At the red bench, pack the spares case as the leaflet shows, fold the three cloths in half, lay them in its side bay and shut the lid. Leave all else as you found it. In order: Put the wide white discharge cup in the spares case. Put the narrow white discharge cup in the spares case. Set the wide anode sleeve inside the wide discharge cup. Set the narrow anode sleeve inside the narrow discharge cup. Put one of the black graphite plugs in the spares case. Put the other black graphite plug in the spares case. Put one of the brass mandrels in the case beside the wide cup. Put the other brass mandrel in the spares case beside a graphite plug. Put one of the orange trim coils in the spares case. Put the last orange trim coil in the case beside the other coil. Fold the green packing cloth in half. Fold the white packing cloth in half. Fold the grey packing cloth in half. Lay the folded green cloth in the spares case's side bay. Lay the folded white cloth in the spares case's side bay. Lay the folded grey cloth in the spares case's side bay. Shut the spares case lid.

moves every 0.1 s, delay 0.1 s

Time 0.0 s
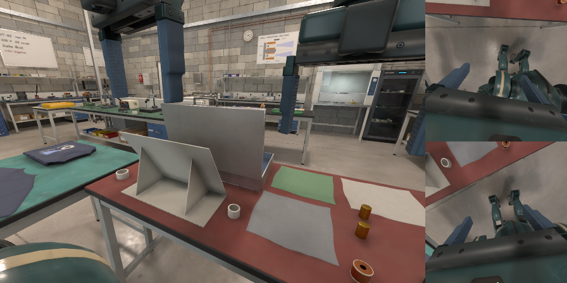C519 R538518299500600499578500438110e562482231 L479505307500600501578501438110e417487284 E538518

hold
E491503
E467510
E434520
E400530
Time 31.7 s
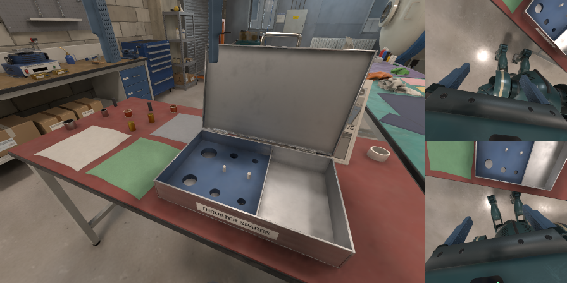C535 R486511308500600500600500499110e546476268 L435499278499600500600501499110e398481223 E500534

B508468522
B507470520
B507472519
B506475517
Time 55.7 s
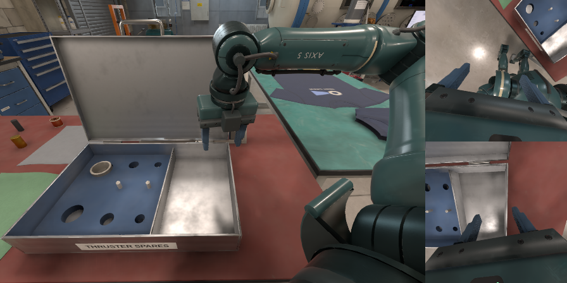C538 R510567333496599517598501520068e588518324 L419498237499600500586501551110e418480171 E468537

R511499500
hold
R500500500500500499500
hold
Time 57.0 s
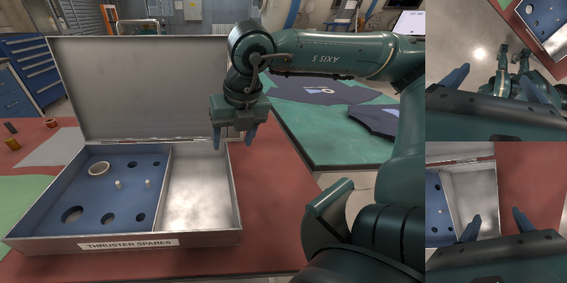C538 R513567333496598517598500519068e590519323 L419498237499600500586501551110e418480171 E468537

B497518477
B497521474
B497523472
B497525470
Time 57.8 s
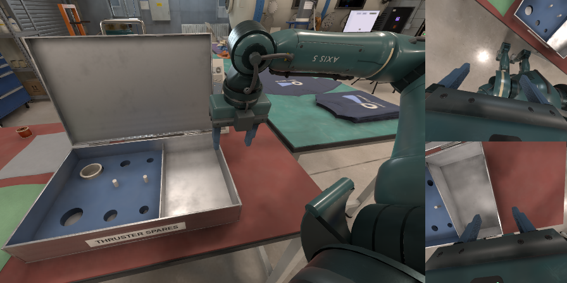C538 R513567333496598517598501519068e591519321 L419498237499600500586501551110e416480171 E468537

B496533460
B496534458
B495536456
B495537455
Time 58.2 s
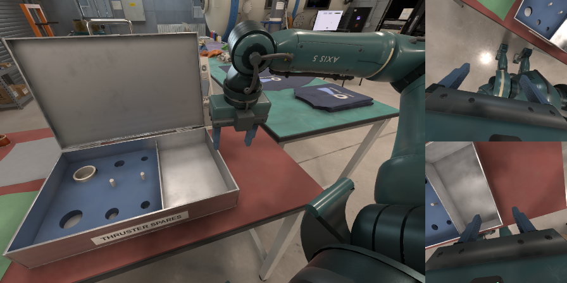C538 R513567333496598517598501519068e591519320 L419498237499600500586501551110e416480171 E468537

B495538454
B495538452
B495539450
B495540450
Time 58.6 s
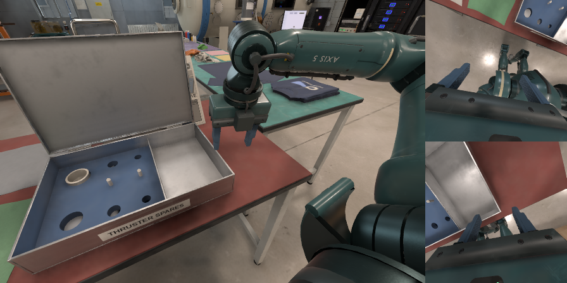C538 R513567333496598517598501519068e591519320 L419498237499600500586501551110e416480171 E468537

B495541450
B495542449
B495542448
B495542448
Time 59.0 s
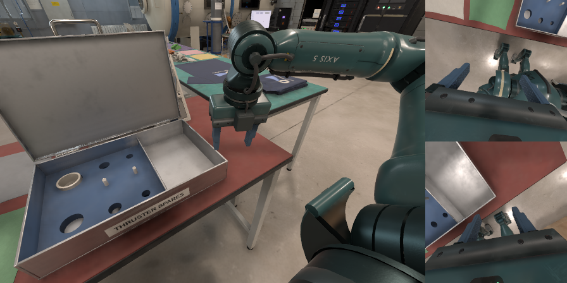C538 R513567333496598517598501519068e590519323 L419498237499600500586501551110e418480171 E468537

B495542448
B495542448
B495541448
B495541448
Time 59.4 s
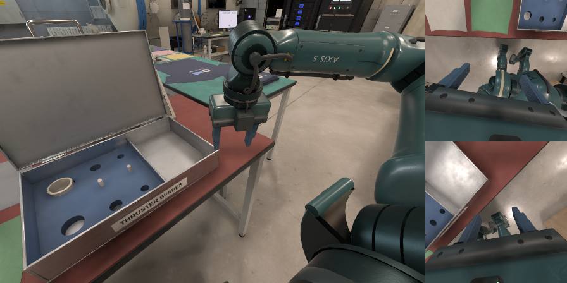C538 R513567333496598517598501519068e591519320 L419498237499600500586501551110e416480171 E468537

B495541449
B495542449
B495541450
B495539451
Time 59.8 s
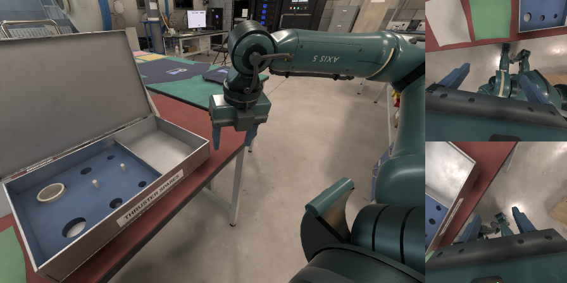C538 R513567333496598517598501519068e590519323 L419498237499600500586501551110e418480171 E468537

B495538452
B495538453
B496537455
B496536456
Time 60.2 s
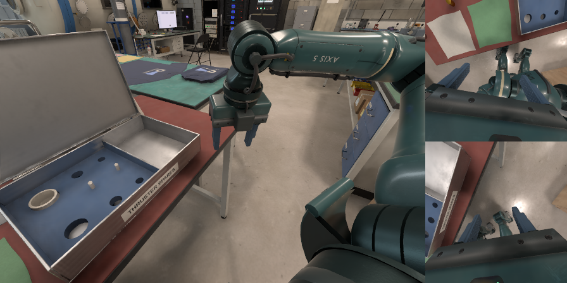C538 R513567333496598517598501519068e591519320 L419498237499600500586501551110e416480171 E468537

B496533458
B495532460
B495531461
B496530463
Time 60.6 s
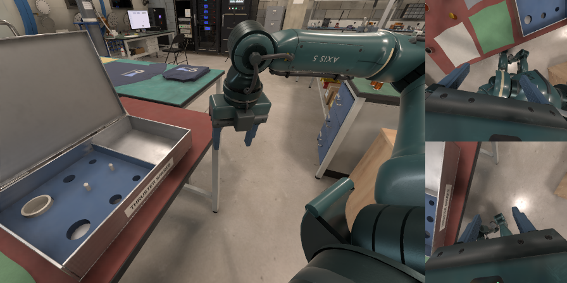C538 R513567333496598517598501519068e591519320 L419498237499600500586501551110e416480171 E468537

B497528465
B496527467
B496524470
R500500500 B497523472
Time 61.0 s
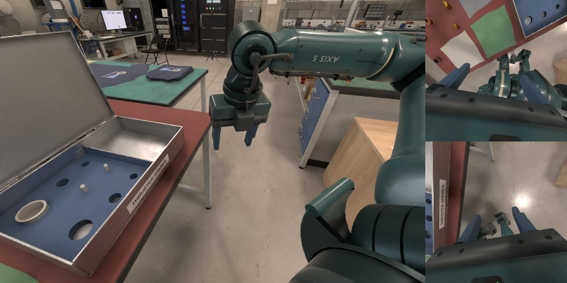C538 R513567333496598517598500519068e591519321 L419498237499600500586501551110e417480171 E468537

B497521474
B497519476
B497517479
B498514482
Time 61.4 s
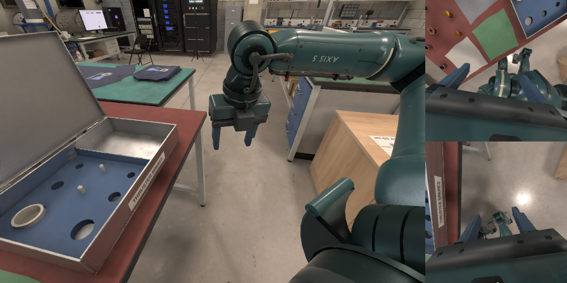C538 R513567333496598517598500519068e591519322 L419498237499600500586501551110e417480171 E468537

B498512485
B499510488
B499508490
B499506493
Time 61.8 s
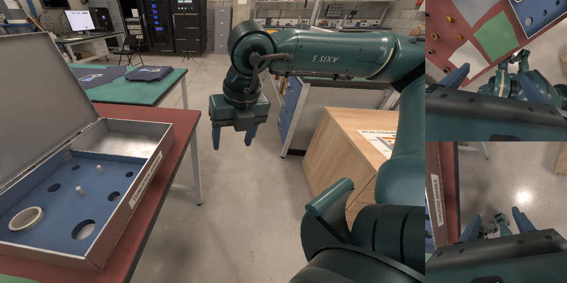C538 R513567333496598517598500519068e590519323 L419498237499600500586501551110e418480171 E468537

B499504495
hold
hold
hold
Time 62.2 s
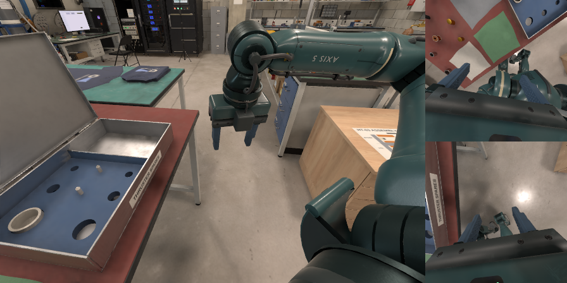C538 R513567333496598517598500519068e590519323 L419498237499600500586501551110e418480171 E468537

hold
hold
E509500
E529501
E560502
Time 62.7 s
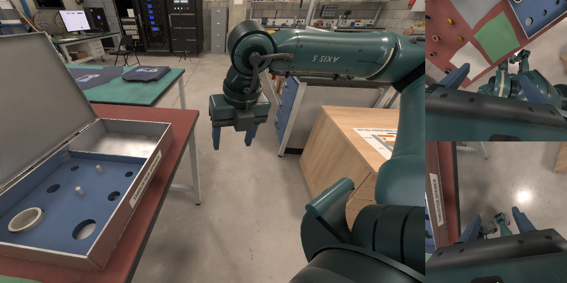C538 R514567333496598517598500518068e591519322 L419498237499600500586501551110e418480171 E469537

E592504
E622505
E643506
E654506
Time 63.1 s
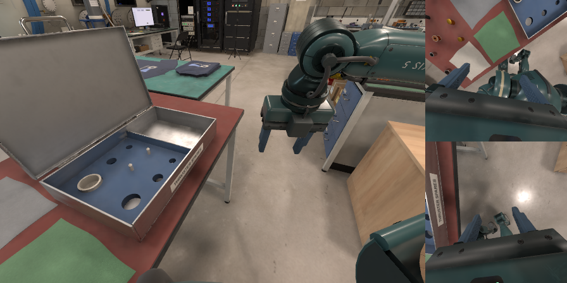C539 R546567323502598517599500486068e616519289 L425498263499600500598501521110e404479201 E487538

E653506
E643505
E622505
E591504
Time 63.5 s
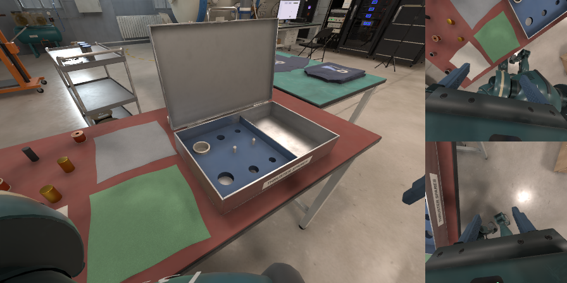C540 R594566277512598513570500429068e629519208 L461497302499600501591501458110e406479265 E524539

E556502
hold
hold
hold
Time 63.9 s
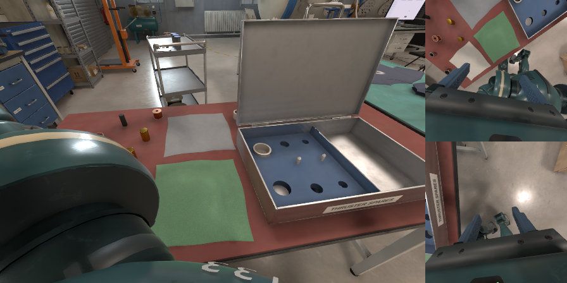C541 R604566245515598508544500410068e616518169 L486497311500600501573501431110e422479293 E543540

hold
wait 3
L500500500500499499500
L501500501499497498500
L502500503498494495500
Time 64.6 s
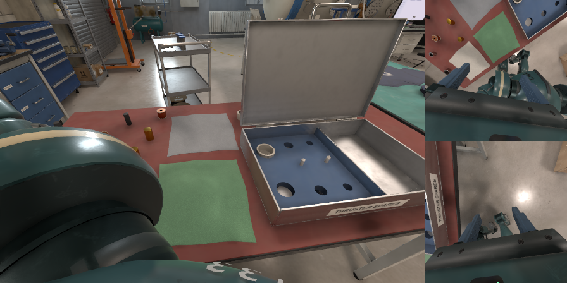C541 R604566245516598508544500410068e615518168 L487497311501600500573500432110e423479293 E543540

L504501506497491492500
L505500507496488489500
L506499509494484487500
L507498511492480485500
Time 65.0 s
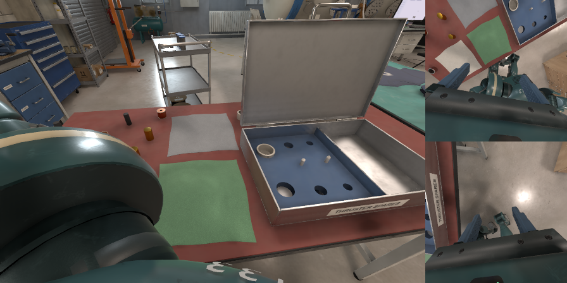C541 R604566245515598508544500410068e615518168 L489497314516599496583484446110e419482295 E543540

L508497514489477483500
L509495517487475480500e484514502
L510493521483472478500e483516502
L509490523480470477500
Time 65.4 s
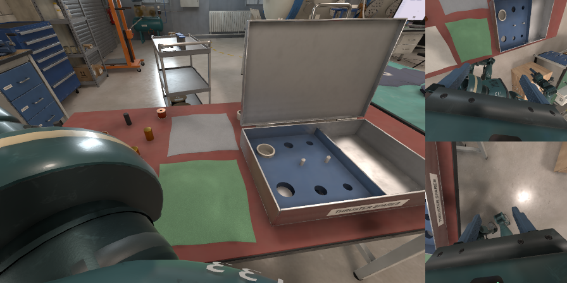C541 R604566245515598508544500410068e615518168 L492495321546588488587453485110e413487296 E543540

L509487527476469476500
L507485532471468475500
L504484538466468474500
L501483543462469474500
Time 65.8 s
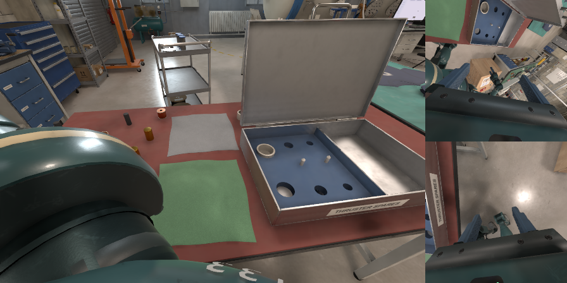C541 R604566245515598508544501410068e615518168 L495488334580559487558432546110e405497299 E543540

L499483547458471473500
L496485553453472472500e487531514
L492489558449475472500e489533516
L489494561447478472500e492532515
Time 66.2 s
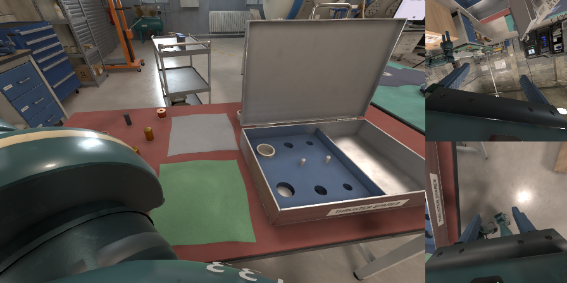C541 R604566245515598508544501410068e615518168 L493482356599516498507470595110e400510305 E543540

L488501565444481471500e494532515
L487509567443484470500e497531516
L488518569443486470500e500529517
L490528568442488470500e502529517
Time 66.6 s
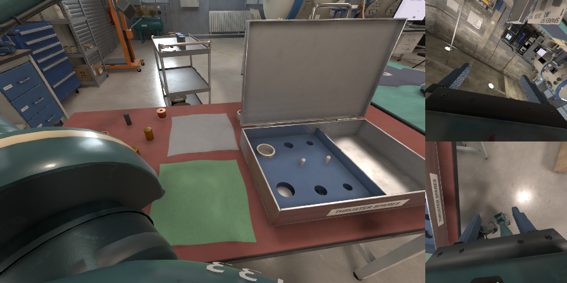C541 R604566245515598508544500410068e615518168 L488485384595481524489553584110e399523312 E543540

L493536565443490470500e505526518
L497544561444492469500e508524519
L501551555447493470500e509523518
L506557549449493472500e512522520
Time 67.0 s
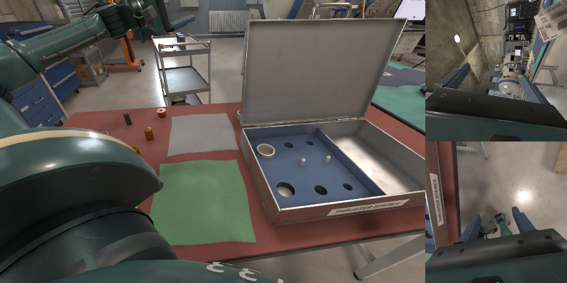C541 R604566245515598508544500410068e615518168 L486503411580475554518597518110e402533320 E543540

L509560542451492473500e513518519
L512562535454492474500e514515517
L514561527457491477500
L515560521460491480500
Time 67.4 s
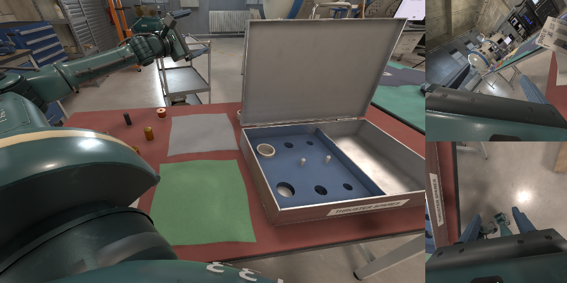C541 R604566245516598508544500410068e615518168 L491529426566492574554574460110e408540328 E543540

L515557515464490481500
L514554510469489483500e515507513
Re499497500 L513548506472489485500e514504512
L512543502475490488500e512503511
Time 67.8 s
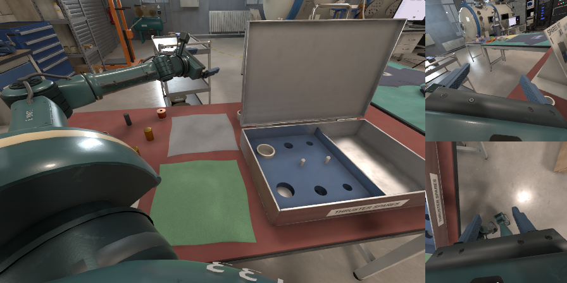C541 R604567245516598508544500410068e615518168 L497553432555515582575534443110e415544333 E543540

L510537500478490490500e511504509
L509533498481491492500e510502508
L507526497485492494500e509500507
L505521497489494495500e507500505
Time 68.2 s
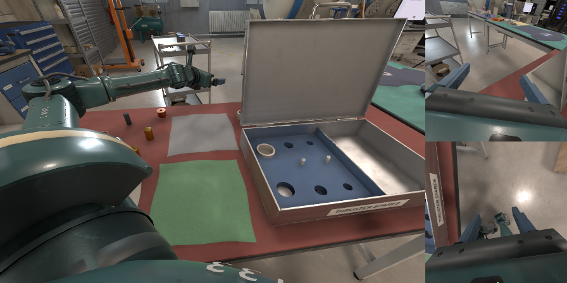C541 R604566245516598508544500410068e615518168 L501566431548531582585508448110e419544337 E543540

L504516498492495496500e505500504
L502510499495497498500
L501504499497498500500
hold
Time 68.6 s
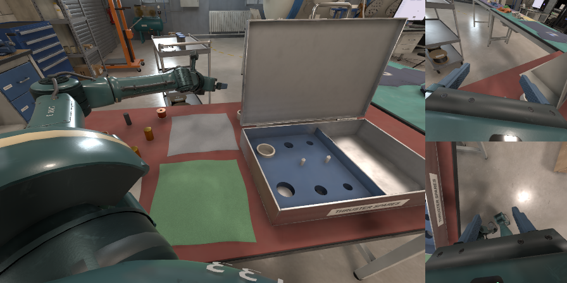C541 R604566245515598508544500410068e615518168 L502571431544537582588500452110e421544338 E543540

hold
L500500500
hold
L501501499499502501460
L505501498497504502460
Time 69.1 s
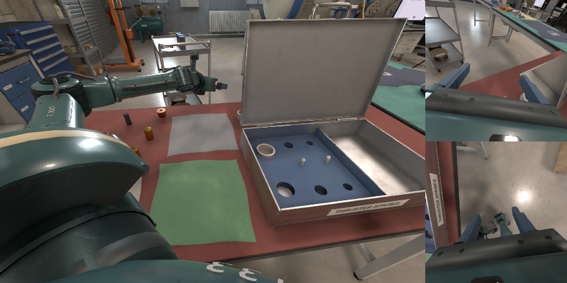C541 R604566245516598508544500410068e615518168 L502571430545538581587500452109e421544338 E543540

L508501496495507505460
L511502494493509508460
L512502493491511509467
L514502493491512509500
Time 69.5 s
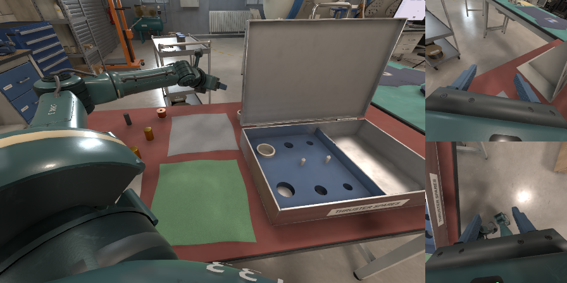C541 R604566245516598508544500410068e615518168 L506572428550549571581503441073e424543339 E543540

L514503492491512508500
L513503492491512509500
L512502492491511509500
L513501492491511509500
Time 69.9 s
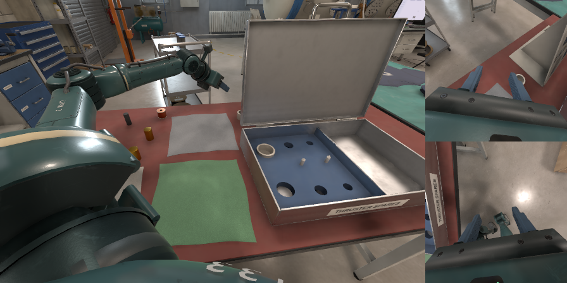C541 R604566245516598508544500410068e615518168 L512573425554564555569504428058e430542343 E543540

L513502492491512509500
L512503492491512509500
L512504491491511509500
L514505491491511509500
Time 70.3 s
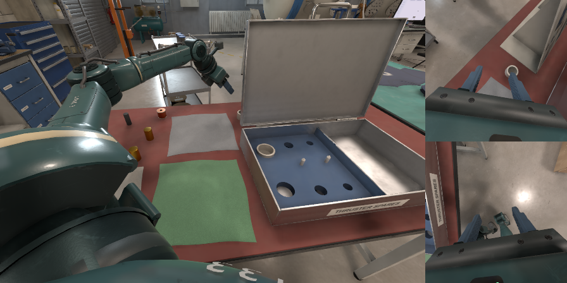C541 R604566245516598508544500410068e615518168 L517574421552577536555502417058e439540346 E543540

L516509490492511510500
L517513489493510511500
L517517489494509512500
L519519488494509513500
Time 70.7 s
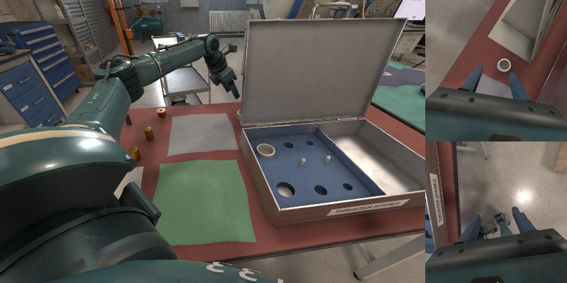C541 R604566245516598508544500410068e615518168 L524579417544588520542500409058e453539349 E543540

L517518489495508512500
L513513492497506509500
L507508495498503505500
L503504498
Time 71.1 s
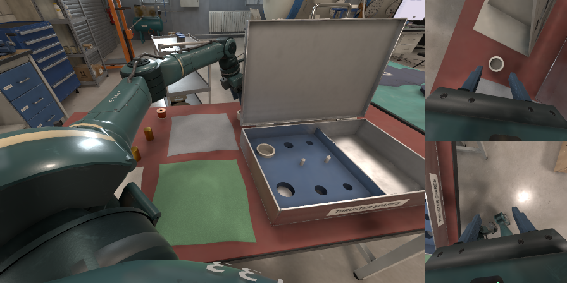C541 R604566245516598508544500410068e615518168 L530585413533594511533500406058e464539350 E543540

hold
hold
hold
L502506501500500500497
L504512502
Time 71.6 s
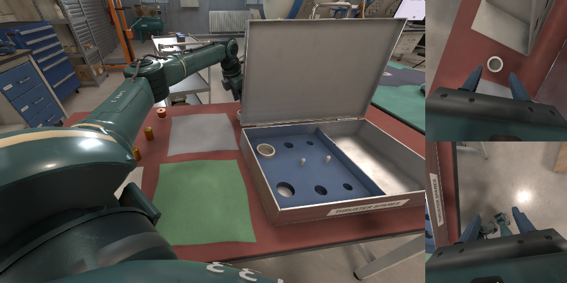C541 R604566245516598508544500410068e615518168 L530586413533594511533499406057e465540350 E543540

L507518503e510505499
L508521504e512506500
L509524503e513508499
L508524503
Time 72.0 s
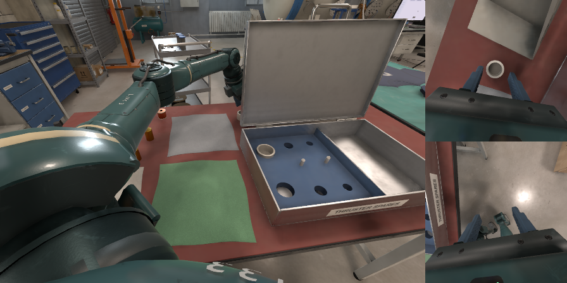C541 R604566245515598508544500410068e615518168 L533595415533594511533499406055e470543350 E543540

L506517503
L504511502
L502505501
hold
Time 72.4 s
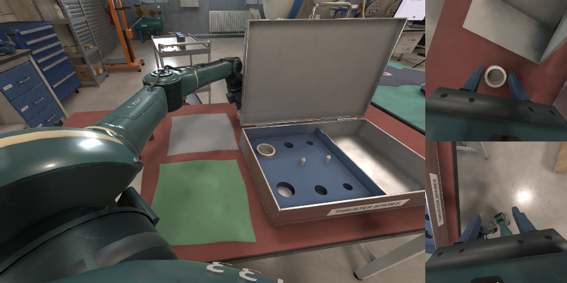C541 R604566245516598508544500410068e615518168 L535600416533594511533499406055e473545349 E543540

hold
hold
L498498500
L496496500500500500496
hold
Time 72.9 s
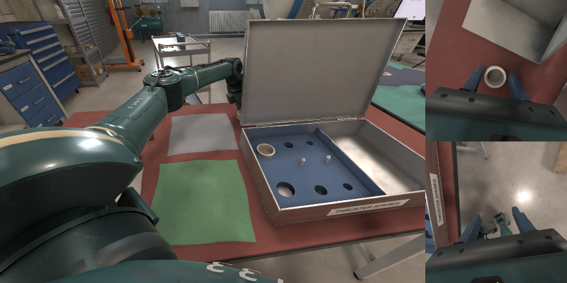C541 R604566245516598508544500410068e615518168 L535600416533594511533499406055e473545349 E543540

L499499499500500500496
hold
L500500500500500500496
hold
